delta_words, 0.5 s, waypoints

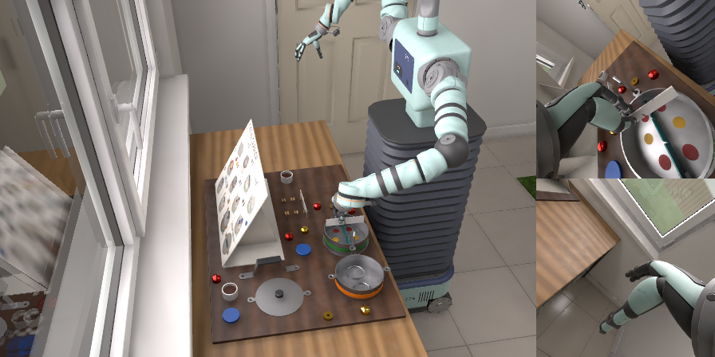R 138 895 2015, 0 100 0, -99 0 -14, 81, tips 13 -10 103, 18 89 104, 3 90 105. L 178 1065 1180, -1 100 0, 28 0 -96, 0, tips 12 -31 104, 20 -41 105, 5 -44 105. Base. Camera 1954, -3 61 80, 100 4 0

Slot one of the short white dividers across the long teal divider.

R right 0 tipaway 0 L left 1 down 18 tipaway 1t501496499i499500500m500502499 B500500500
